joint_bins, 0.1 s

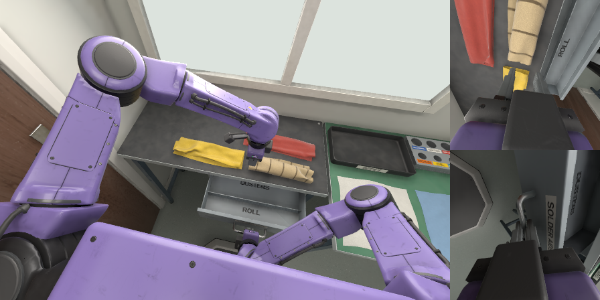R joints 59 16 47 120 -132 -109 76, 240 -53 709, 50 -2 -86, 86 0 50, 10. L joints 111 6 54 95 -58 -66 7, 464 -15 896, 10 1 -100, -100 1 -10, 40. Torso joints 776. Base. Head 12 58. Camera 117 14 1477, 52 11 -85, 21 -98 0

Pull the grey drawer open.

127 128 128 129 129 128 129 18 128 128 128 128 128 128 128 110 128 128 128 128 128 128
